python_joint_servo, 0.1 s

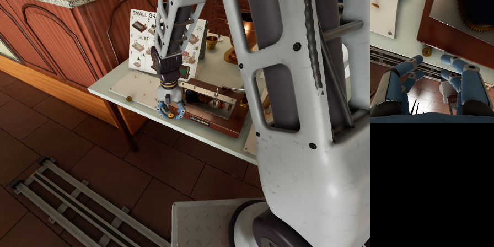R joints -26 35 113 0 32 125, 758 223 47, -1 0 -100, -15 -99 1, 35, tips 18 -26 146, 18 25 146, -18 26 146, -18 -26 146. Torso joints 339. Base. Head -3 53. Camera 310 187 554, 61 -3 -79, -4 -100 0
arm.servo_j([-0.457, 0.607, 1.979, -0.001, 0.565, 2.175])
arm.gripper.move(0.035)
arm.move_thumb(0.018, -0.026, 0.146)
arm.move_index(0.018, 0.025, 0.146)
arm.move_middle(-0.018, 0.026, 0.146)
arm.move_ring(-0.018, -0.026, 0.146)
torso.move(0.339)
base.move(0.000, 0.000, 0.000)
head.move(-0.044, 0.918)

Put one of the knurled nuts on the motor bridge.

arm.servo_j([-0.468, 0.634, 1.954, 0.001, 0.563, 2.289])
arm.gripper.move(0.036)
arm.move_index(0.018, 0.026, 0.146)
